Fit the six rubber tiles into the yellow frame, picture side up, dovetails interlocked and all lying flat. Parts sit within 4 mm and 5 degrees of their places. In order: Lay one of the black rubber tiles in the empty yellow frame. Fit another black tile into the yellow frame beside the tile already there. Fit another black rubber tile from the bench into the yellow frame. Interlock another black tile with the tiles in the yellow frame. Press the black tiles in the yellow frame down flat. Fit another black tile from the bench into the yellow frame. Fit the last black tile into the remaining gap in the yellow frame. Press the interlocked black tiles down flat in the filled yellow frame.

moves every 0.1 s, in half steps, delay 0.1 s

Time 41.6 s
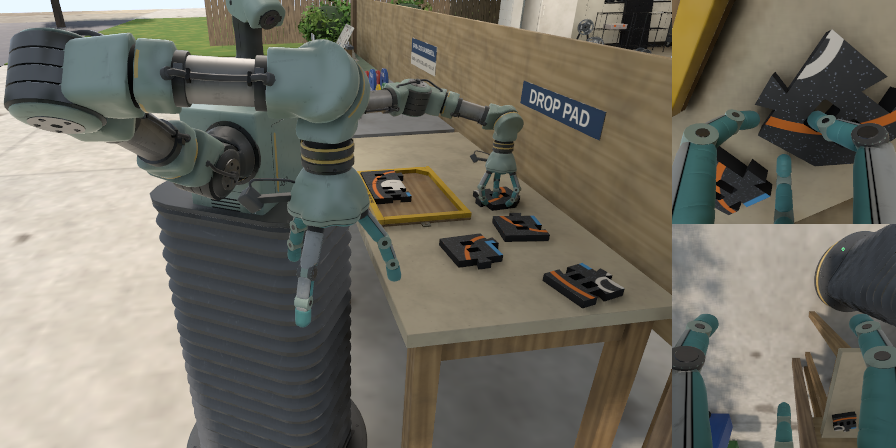C527 R495587380500600500538500593142t500418647i571541647m429541647e424526382 L621658594498600491522510597056t500536647i532482647m469482647e554582610

Lt500494500i495503500m505503500
L498500499t500499500i495503500m505503500
L496500499t500500499i495503500m501500500
Lt500495499i497502499m504503499
Lt500489497i492505497m510506496
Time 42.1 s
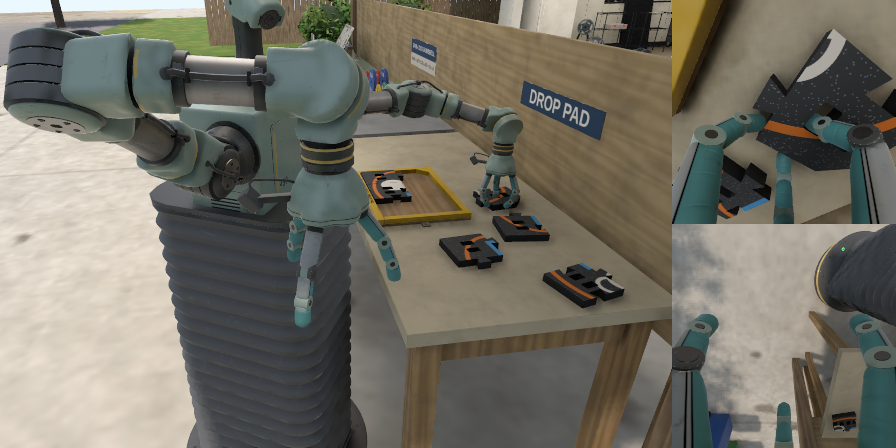C527 R495587380500600500538500593142t500418647i571541647m429541647e424526382 L621659594498600491522510597047t500533647i526485647m473484647e555582609

Lt500484495i486508494m516510493
Lt500484494i485510493m517511492
L498494499t500485495i485510493m516512493
L498476499
L496454501501498498500
L489436509501492498500
L476432522501482498500
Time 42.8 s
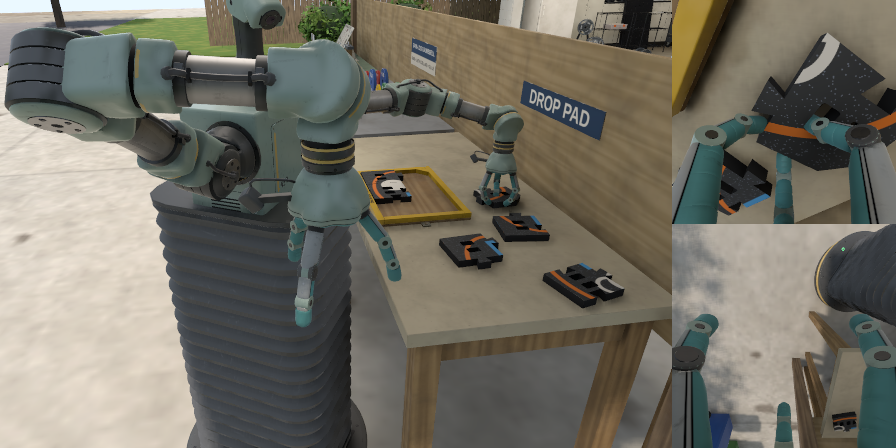C527 R495587380500600500538500593142t500418647i571541647m429541647e424526382 L621656594498600491522509597043t500531647i524486646m474485646e554581610

L456440542503464499500
L437454563503446499500
L418472582504428499500i487510495
L408486592504418499500
L403494596504414501500
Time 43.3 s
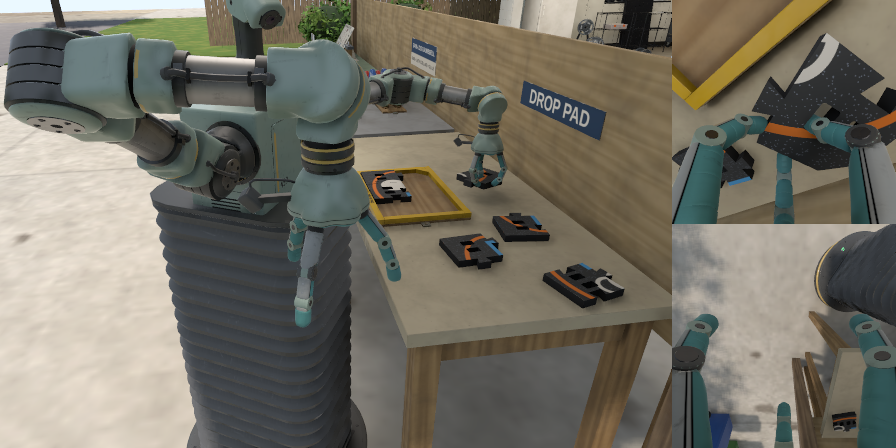C527 R495587380500600500538500593142t500418647i571541647m429541647e424526382 L611645605502600492489508599042t500531647i524486646m474486646e541576625

L402496598504414501500
L402498598503412503500
L405502597505414504500
L411508589505420504500
L422512575503430503500e431512523
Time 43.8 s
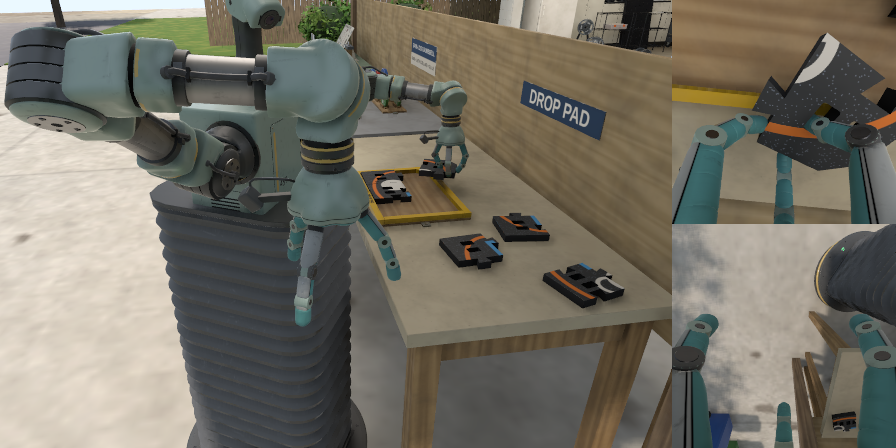C527 R495587380500600500538500593142t500418647i571541647m429541647e424526382 L589645628505600498427505568042t500531647i524486646m475486646e516578641

L442518554503448503500e453514516
L463520536501466503500
L482512517
L492502506
L496496499i488510494m515510493
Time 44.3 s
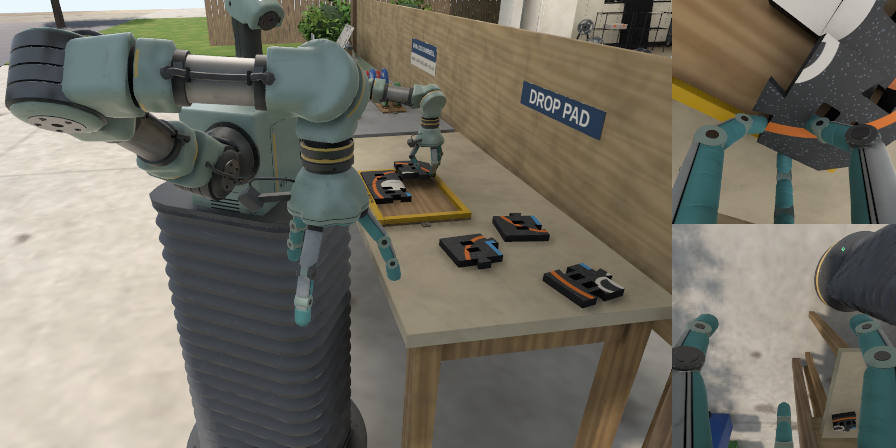C527 R495587380500600500538500593142t500418647i571541647m429541647e425526382 L577650641503600501407503535042t500531647i524486646m475486646e505580645

L496494499501500503500
hold
hold
L501500498500502500500
L505504497
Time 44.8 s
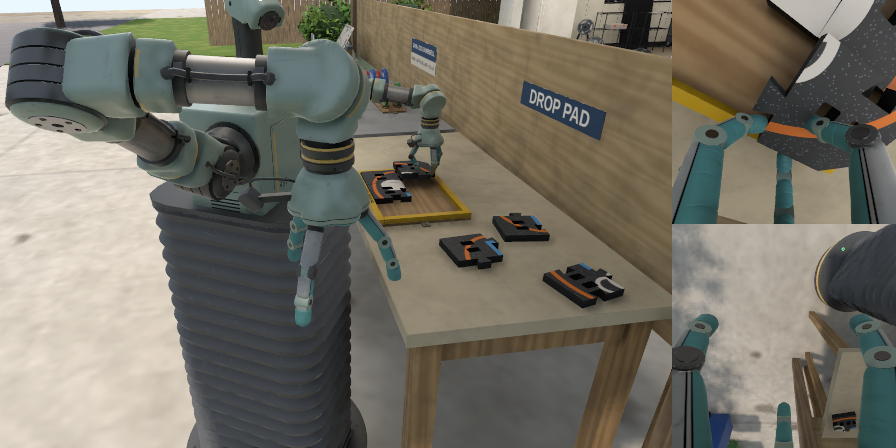C527 R495587380500600500538500593142t500418647i571541647m429541647e425526382 L576650641503600501406502535042t500531647i524487646m475486646e505580645

L503506499m514510494
L501508498
L498508499500500500500
L498510499
L498510499
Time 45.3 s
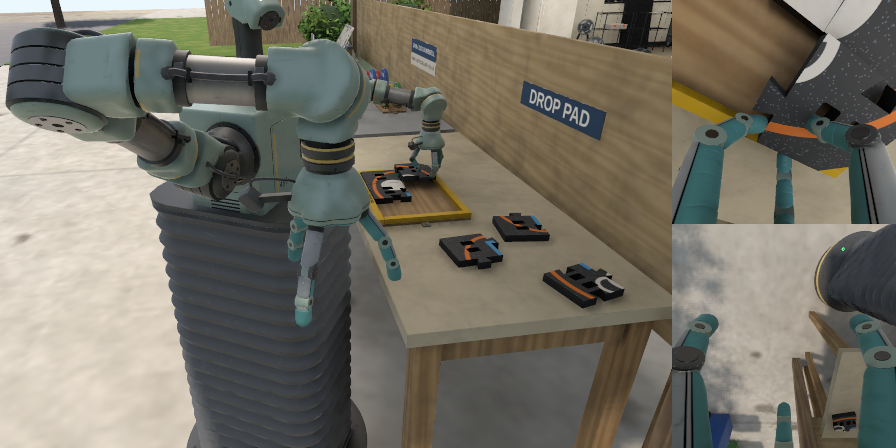C527 R495587380500600500538500593142t500418647i571541647m429541647e425526382 L577652641503600501407502536042t500531647i524487646m475486646e506580645

L499508497501502498500
L501506498t500484494i489511495m514511494
L500504500
L500502500499500497500
L500504500t500488496i491509496m511508496
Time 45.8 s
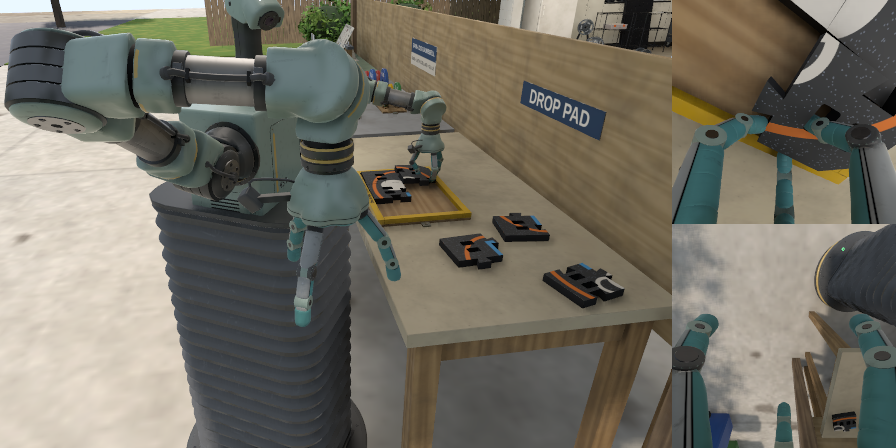C527 R495587380500600500538500593142t500418647i571541647m429541647e425526382 L577655641503600501407503537042t500531647i524486646m475486646e507580645

L500502500t500496499i497503499m504503499
Lt500501500i501499500m499499500
L498500499t500502500i502498500m498498500
L497496501t500502500i503498500m497498500
L497486501t500503500i503498500m496497501
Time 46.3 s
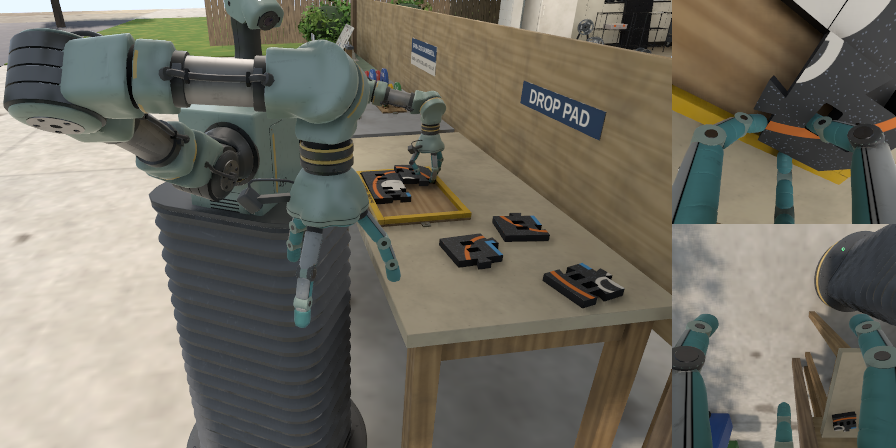C527 R495587380500600500538500593142t500418647i571541647m429541647e425526382 L578655641504600501407504536046t500534647i526486646m474486646e507580645

L497476503
L491468503
L483470507499498502500i502499500
L472474516i502499500m499499500
L460482525501498504500t500499500i502499500
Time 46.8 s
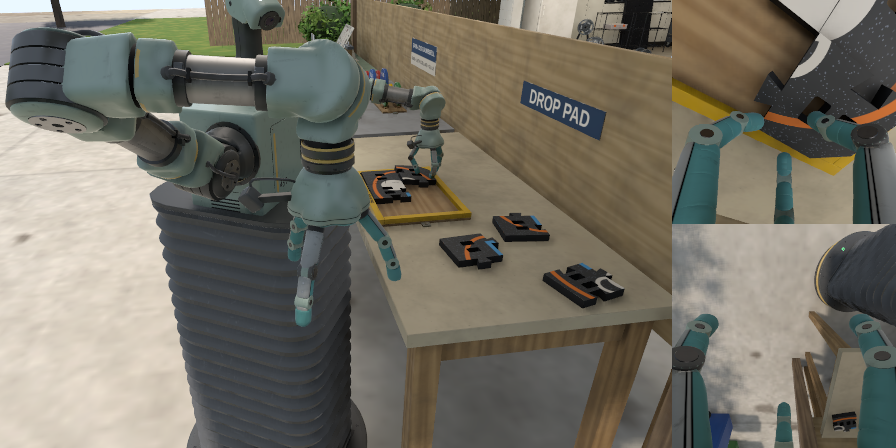C527 R495587380500600500538500593142t500418647i571541647m429541647e425526382 L577651641504600500407504536053t500537647i529484646m470483647e504580645

L454490529501498504500i501499500
L457500528501498504500e473506506
L471512518
L487520508499498502500
L495526503
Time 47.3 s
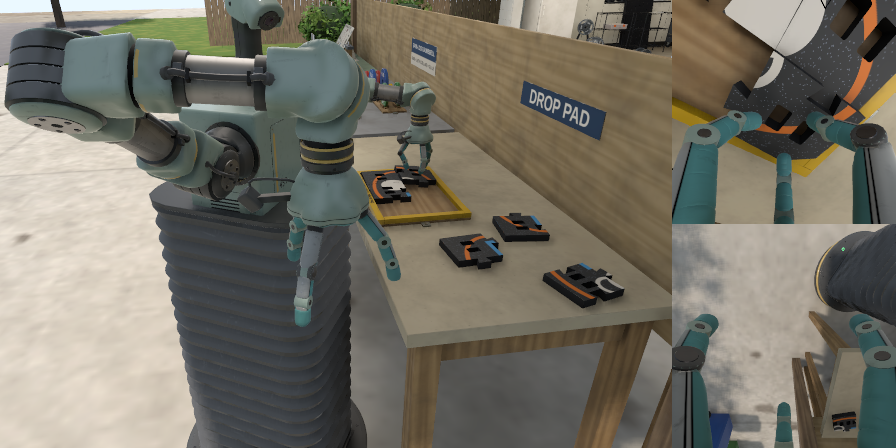C527 R495587380500600500538500593142t500418647i571541647m429541647e425526382 L568649647501600500406501535055t500536647i531482646m469482647e498581647

L497530501
L497538503
L496538505t500502501
L498528506
hold
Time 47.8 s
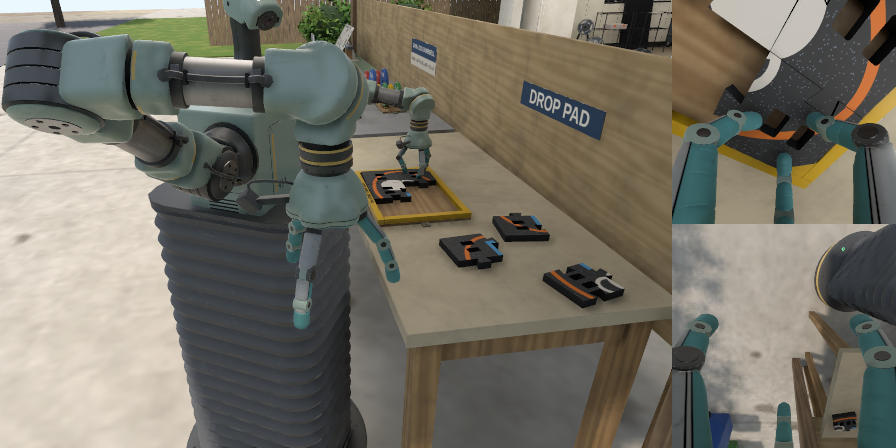C527 R495587380500600500538500593142t500418647i571541647m429541647e425526382 L567654648500600500406500534054t500536646i531483646m469483646e499581647

Li501498501m499499501
Li501498502
hold
L498518506t500504501i503497502m497498501
L499496502i503496502m497497501
L500470500i504496502m496497501
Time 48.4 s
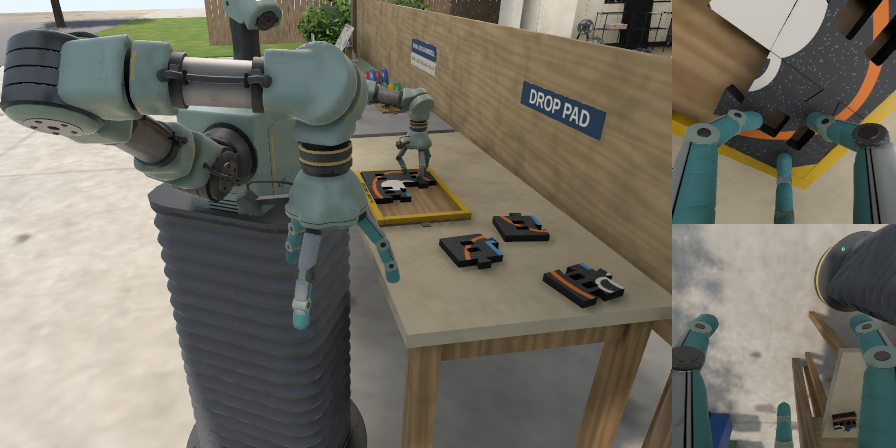C527 R495587380500600500538500593142t500418647i571541647m429541647e425526382 L567654648500600500406500534055t500536646i531483646m469483646e499581647

L501442498t500503501i504496502m496497501
L499422497t500499500i501499500m499500500
L495430496i499501499m501501500e494496500
L495448496
L498470499
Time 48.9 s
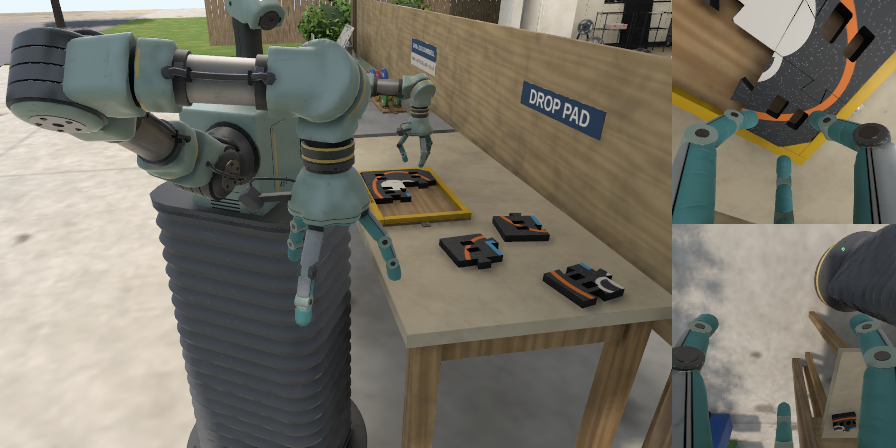C527 R495587380500600500538500593142t500418647i571541647m429541647e425526382 L568641647501600500406501534061t500538647i533480647m466480647e497579647

hold
hold
L498498499
hold
B500499500
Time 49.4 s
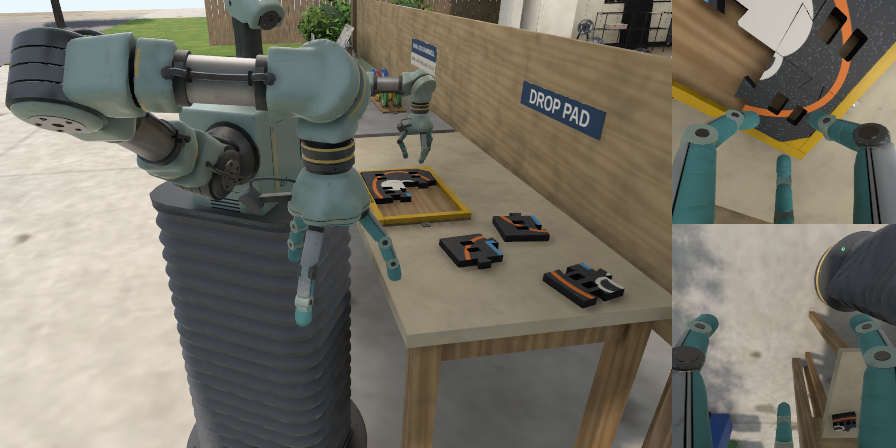C527 R495587380500600500538500593142t500418647i571541647m429541647e425526382 L568639648500600500406500534060t500538647i533481647m467481647e497579647

B503493500
B509481500
B515468500
B519457499
B522449499
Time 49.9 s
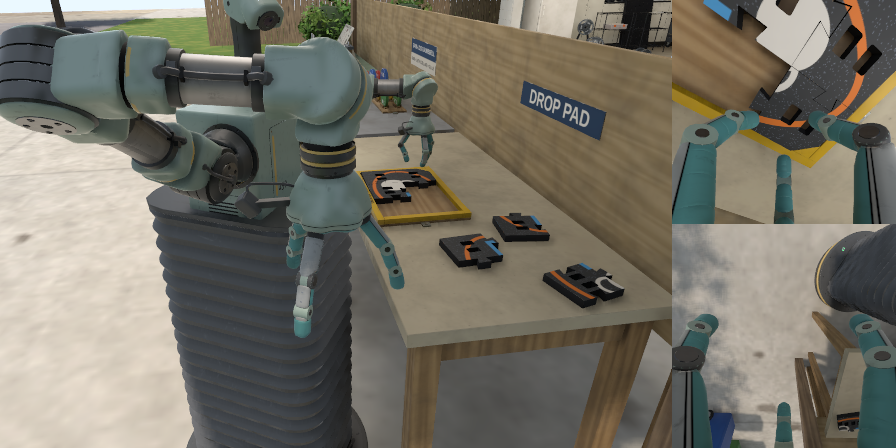C527 R496586371500600499538501593142t500418647i571541647m429541647e425526374 L568640638501600499406501534060t500538647i533481647m467481647e497579639

B524446499
B524447499
B521451499
B518459500
B513471500
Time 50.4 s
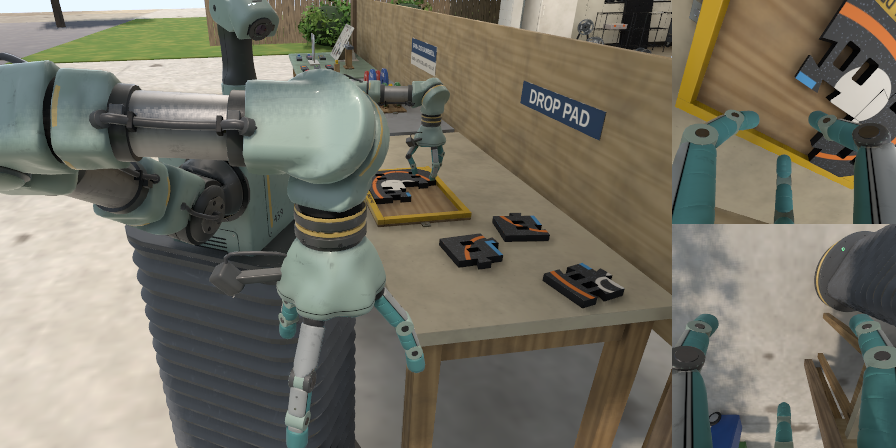C527 R496587338500600500538500593142t500418647i571541647m429541647e425526344 L569639605500600501406500534060t500538647i533481647m467481647e499579608

B507484499
hold
hold
hold
hold
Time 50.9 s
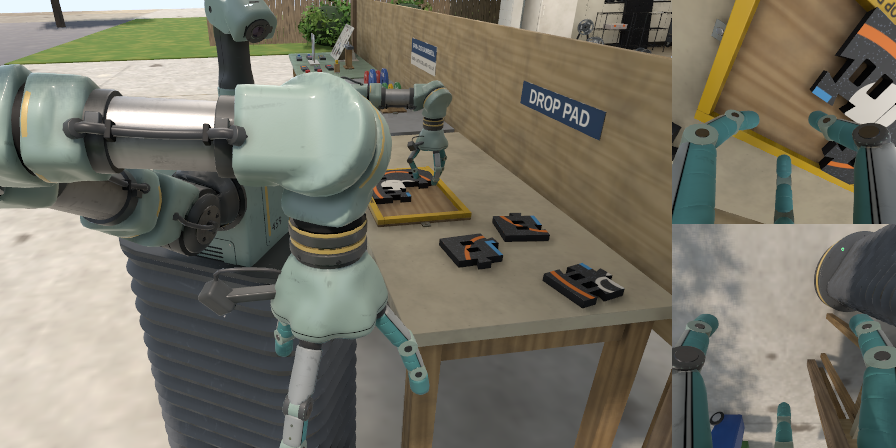C527 R496586333500600500538500592142t500418647i571541647m429541647e425526335 L569639600500600500406500534060t500538647i533481647m467481647e499579599

hold
hold
hold
hold
hold
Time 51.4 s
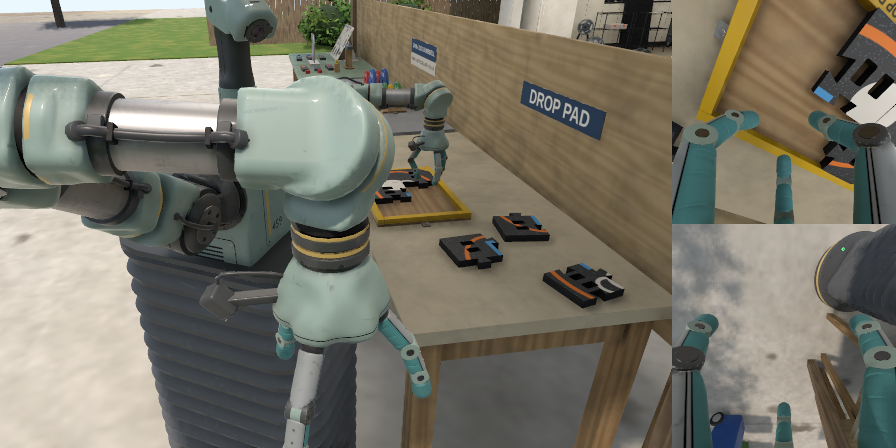C527 R496587332500600500538500592142t500418647i571541647m429541647e426526335 L570639599500600500406500535060t500538647i533481647m467481647e499579599

hold
hold
L504498487500508500500
L512498470500520500500
L526502441501542498500
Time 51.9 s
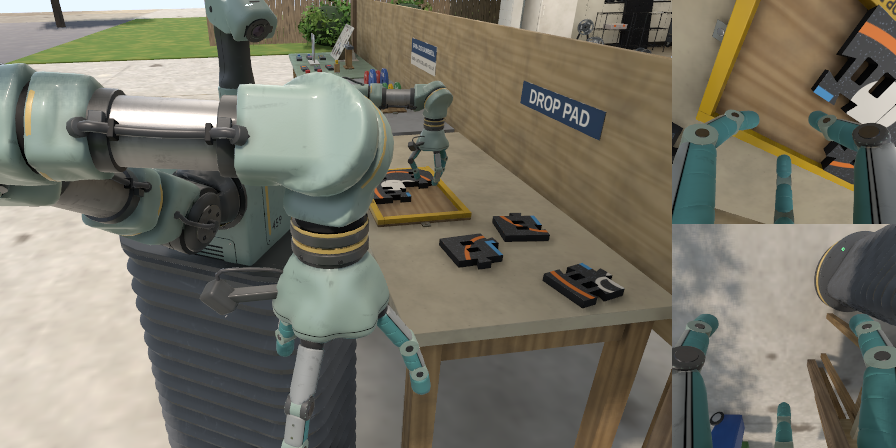C527 R496587333500600500538500592142t500418647i571541647m429541647e426526335 L570639598500600500407500537060t500538647i533481647m467481647e499579599

L539504416499562497500
L551508391499580497500
L558510376499590497500
L563510369499596497500
L563510367496598499500
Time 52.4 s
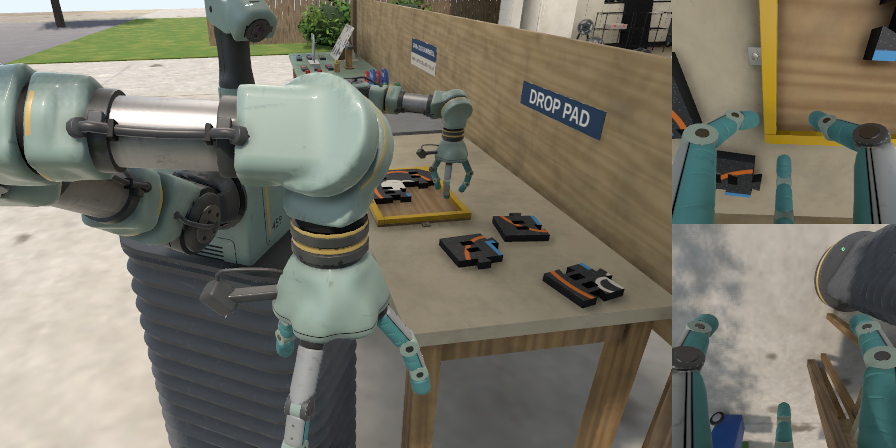C527 R496587332500600500538500592142t500418647i571541647m429541647e426526335 L580641579501600499436502577060t500538647i533481647m467481647e511578596

L563510367496598499500
L563510367496596499500
Re504500499 L563508369496596499500e605496432
L563508367496598499500
L565508368496598499500
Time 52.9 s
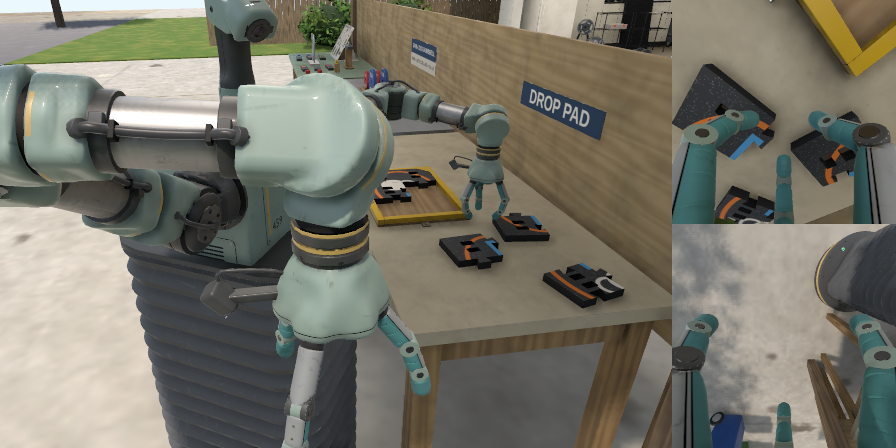C527 R496587332500600500538500592142t500418647i571541647m429541647e425526335 L597645544499600496518504598060t500538647i533481647m467481647e534578584

L565510368497598501500
L564506370497598501500
L565502368497598501500
L563500367497598501500
L563500369497596501500
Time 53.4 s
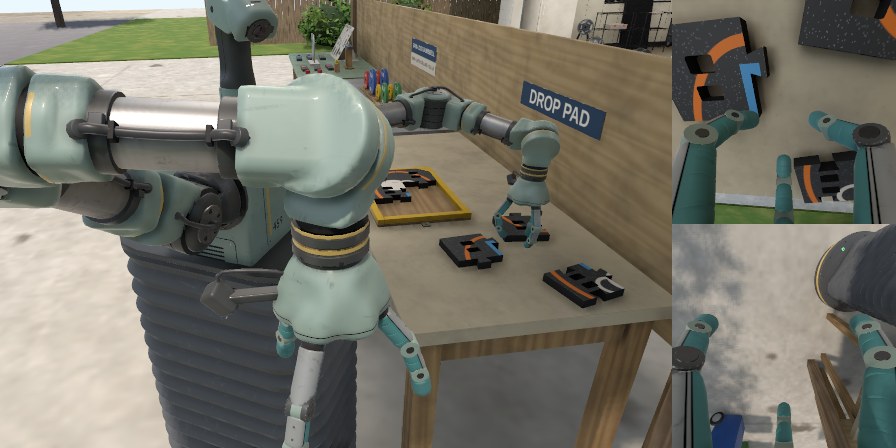C527 R496587332500600500538500592142t500418647i571541647m429541647e425526335 L613647513494600496583507555060t500538647i533481647m467481647e558577560

L557504380497588501500
L549508396498578499500
L534512423498558499500
L522512453500538500500
L509508478500518500500
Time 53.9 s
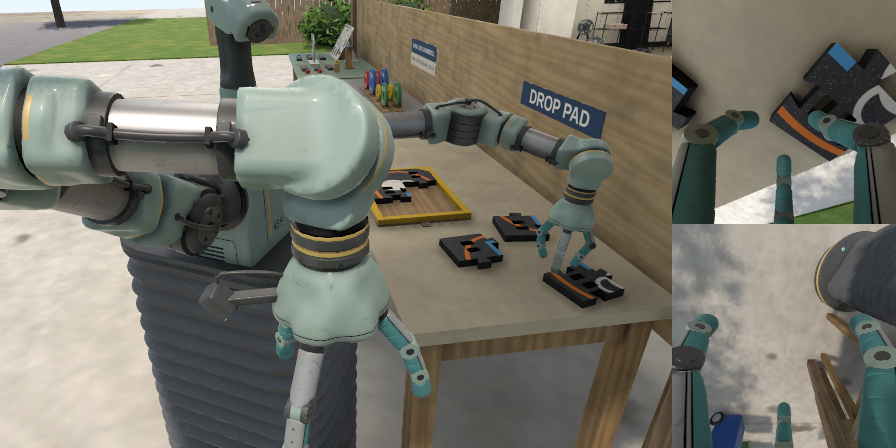C527 R496587332500600500538500592142t500418647i571541647m429541647e425526335 L624649488491600500599509496060t500538647i533481647m467481647e571578528

hold
hold
hold
hold
hold
hold
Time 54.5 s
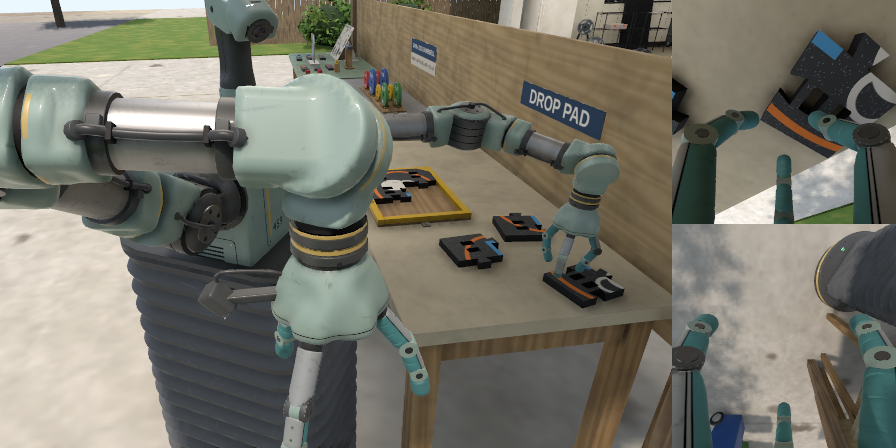C527 R496587332500600500538500592142t500418647i571541647m429541647e425526335 L625650486491600500599509491060t500538647i533481647m467481647e572579523

L497498503
hold
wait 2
L496508505
L495518509499502497500
L495526509
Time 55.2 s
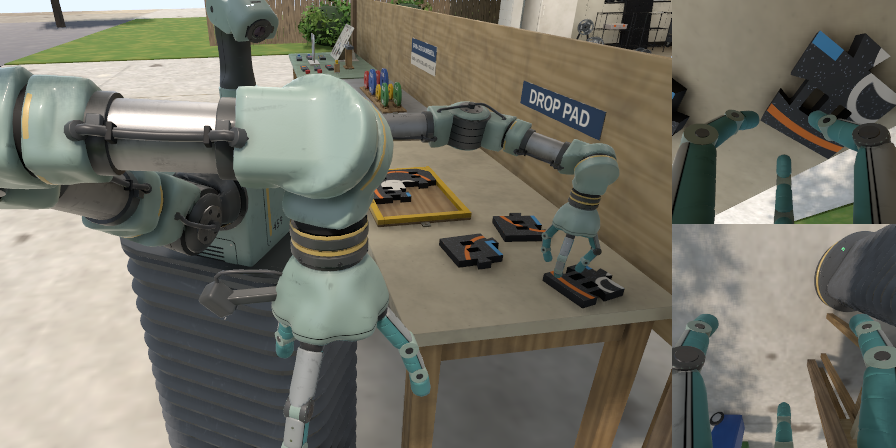C527 R496587332500600500538500592142t500418647i571541647m429541647e425526335 L625651486491600500599509491060t500538647i533481647m467481647e572579524

L498528506
L499526504500500500500
L497524501t500495500i496503500m504502500
L498516499t500494500m505503500
L498510499t500494500i495503500m505503500
